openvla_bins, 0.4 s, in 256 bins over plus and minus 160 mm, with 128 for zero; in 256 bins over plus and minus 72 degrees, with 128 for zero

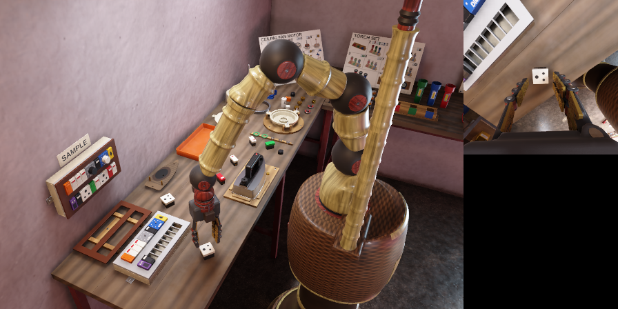R -87 289 1335, 0 80 60, 90 -27 35, 58. Base. Camera 1122, 0 -80 -61

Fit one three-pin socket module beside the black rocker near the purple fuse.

127 148 145 128 128 128 112 128 128 128
